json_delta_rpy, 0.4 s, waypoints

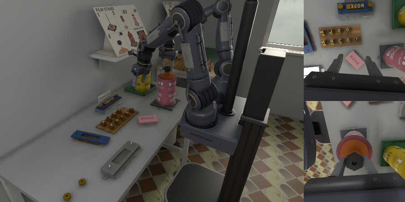R 394 -103 257, 0 1 -100, 100 6 0, 47. L 434 158 244, 28 -4 -96, -11 -99 0, 60. Base. Camera -168 988 689, 46 -75 -48, -85 -53 2

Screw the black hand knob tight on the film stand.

{"right": {"position": {"x": 0.8, "y": -1.9, "z": 1.3}, "rotation": {"roll": -0.6, "pitch": 0.1, "yaw": -34.7}, "grip": 0.56}, "left": {"position": {"x": 0.2, "y": -0.4, "z": 0.8}, "rotation": {"roll": 0.2, "pitch": -0.1, "yaw": -0.1}}, "base": {"forward": 0.1, "left": -0.3, "turn_left": 0.0}}
